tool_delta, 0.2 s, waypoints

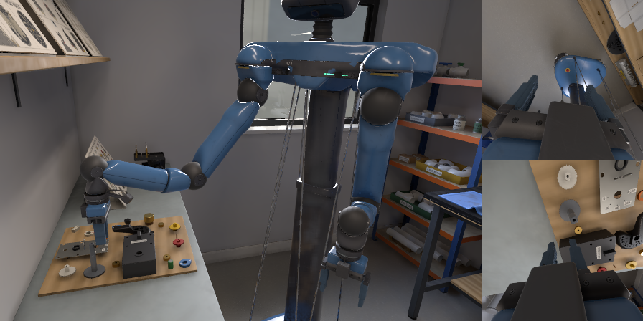R -406 530 849, 1 100 0, -23 0 97, 28. L 304 601 723, 0 100 0, -84 0 54, 94. Base. Camera 1541, 1 30 95, 100 -4 0

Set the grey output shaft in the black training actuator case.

R529522502499501510500 L500500500 B500500500
